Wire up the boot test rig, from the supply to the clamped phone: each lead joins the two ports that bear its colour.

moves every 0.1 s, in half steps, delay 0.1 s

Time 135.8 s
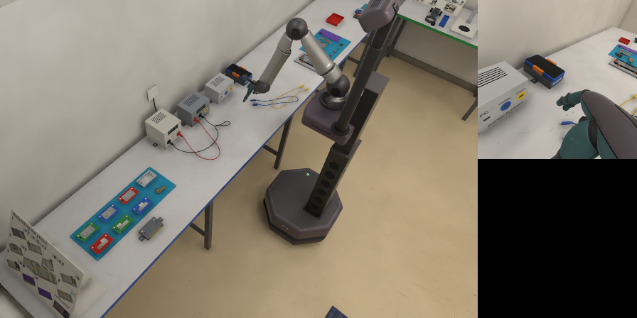C551 R550866668461591511527500596096t515488623i524606624m506606625r490540566l478539559e595738641

B498435500
B498438500
B498443500
B499448501
B499454500
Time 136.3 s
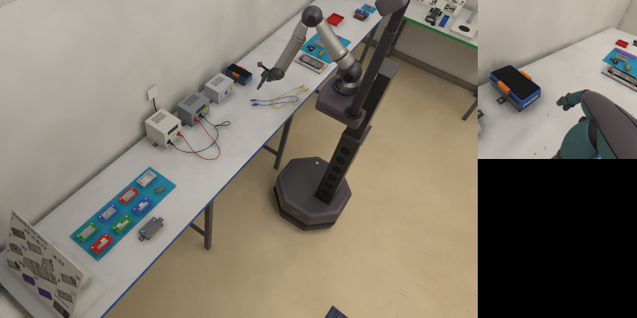C551 R570866695461591510527500596096t515488623i524606624m506606625r490540566l478539559e615738668

B499461500
B499468500
B499476501
B499484500
B500492500
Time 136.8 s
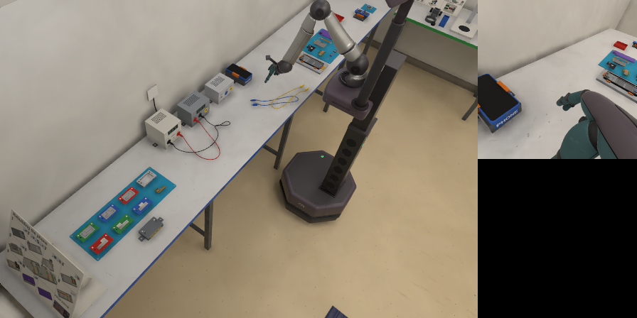C551 R579866708461591510527501596096t515488623i524606624m506606625r490540566l478539559e624738681

hold
hold
hold
hold
hold
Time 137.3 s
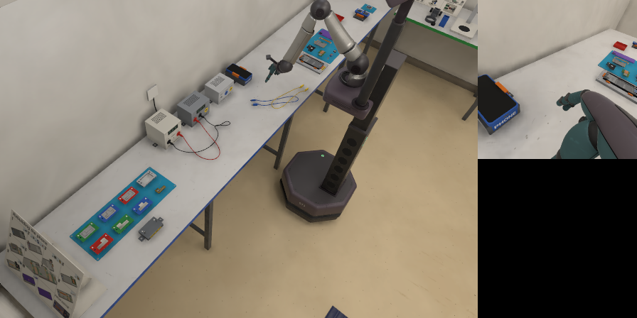C551 R579866708461591511527500596096t515488623i524606624m506606625r490540566l478539559e624738681

hold
hold
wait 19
R493504485500492496500t500510502i500492502m500494500
R485510467498484492500t500516501i500484501m500488499
R473518448497476488500t500514501m500489500
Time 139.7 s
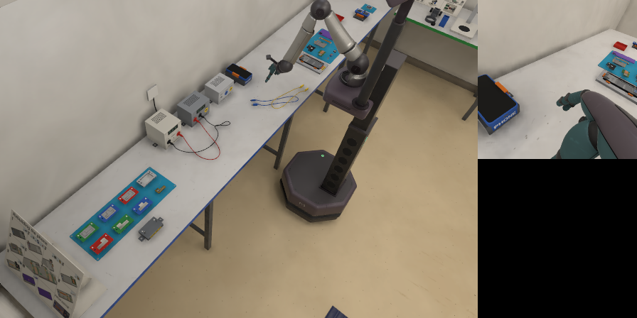C551 R578866706462592509524500597093t515494624i524600625m506602625r490540566l478539559e624738681

R469522437498472485500t500510499i500490499m500488500
R464526428499468482500t500512500i500488500m500488500
R461528428499466482500t500513500i500487500m500488500
R464536433499466482500t500512500i500487500m500488500
R467540443500468484500t500510500i500488500m500488500
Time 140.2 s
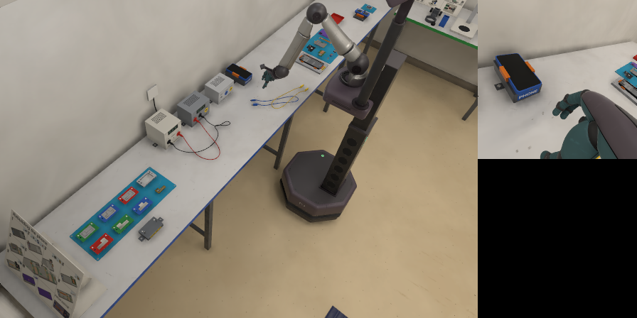C551 R571872691473596500501500600050t515515625i524578625m506582625r490540566l478539559e618743676

R475540455501472486500t500509500i500493500m500488500
R481534469503478489500t500508500i500495500m500493500
R490522483t500503500i500497500m500495500
R497510495501494497500i500499500m500499500
Rt501512497i499493499m500493498r500500499l501500499
